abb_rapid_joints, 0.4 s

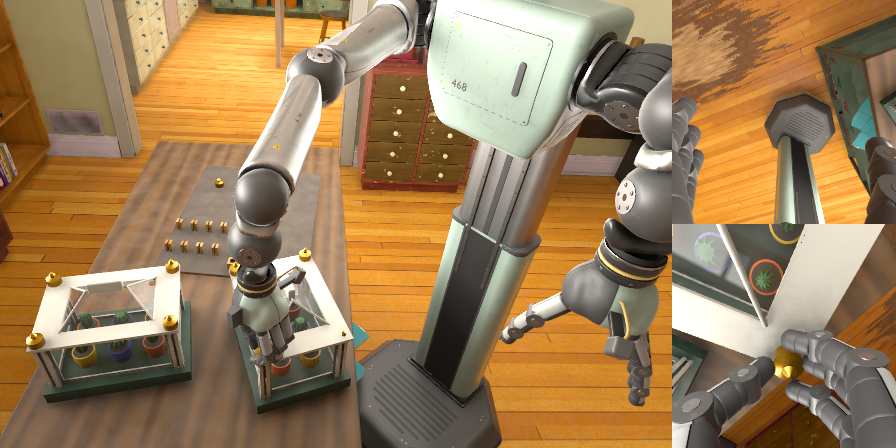R joints 84 -7 -106 35 -75 10 36, 649 -2 168, 1 2 -100, -14 99 2, 20, tips 0 -16 144, 23 7 144, 0 22 147, -23 7 144. L joints 144 60 -140 116 -80 21 -110, 449 383 377, -1 0 -100, 40 -92 0, 126, tips 0 76 145, 23 -74 147, 0 -74 147, -23 -74 147. Torso joints 928. Base. Camera 931 441 847, -56 -56 -61, -74 67 6
T_ROB_R: MoveAbsJ [84.4,-7.1,-106.4,35.5,-74.7,10.0,36.5], vmax, fine, tool0;
T_ROB_R: g_MoveTo 20.0;
T_ROB_R: Set_thumb [0.0,-16.1,143.6];
T_ROB_R: Set_index [23.0,7.2,143.7];
T_ROB_R: Set_middle [0.0,21.7,147.0];
T_ROB_R: Set_ring [-23.0,7.4,143.5];
T_ROB_L: MoveAbsJ [144.4,60.4,-140.2,116.1,-79.5,21.3,-109.8], vmax, fine, tool0;
T_ROB_L: g_MoveTo 126.1;
T_ROB_L: Set_thumb [0.0,75.7,144.9];
T_ROB_L: Set_index [23.0,-74.1,146.5];
T_ROB_L: Set_middle [0.0,-74.1,146.5];
T_ROB_L: Set_ring [-23.0,-74.1,146.5];
Set_torso [927.7];
Set_base [0.0,0.0,0.0];

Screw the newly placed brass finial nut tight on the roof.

T_ROB_R: MoveAbsJ [84.2,-2.5,-103.0,42.9,-73.5,6.6,62.5], vmax, fine, tool0;
T_ROB_R: g_MoveTo 4.8;
T_ROB_R: Set_thumb [0.0,-2.4,137.7];
T_ROB_R: Set_index [23.0,5.6,142.9];
T_ROB_R: Set_middle [0.0,5.3,141.8];
T_ROB_R: Set_ring [-23.0,5.6,143.0];
T_ROB_L: MoveAbsJ [144.5,60.3,-140.2,116.0,-79.6,21.4,-109.9], vmax, fine, tool0;
Set_torso [926.8];
Set_base [0.1,-0.1,0.0];
